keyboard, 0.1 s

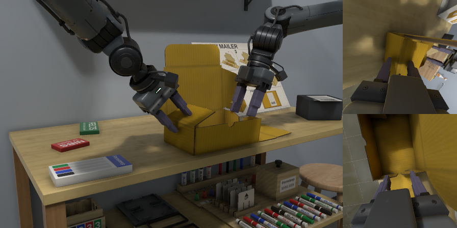R 204 177 899, -31 94 -16, -53 -3 85, 55. L 19 178 780, 57 74 36, 63 -67 40, 45. Base. Camera 254, 0 21 98, 100 0 0

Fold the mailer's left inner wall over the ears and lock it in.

L> d2 f1 w1 k2 j3
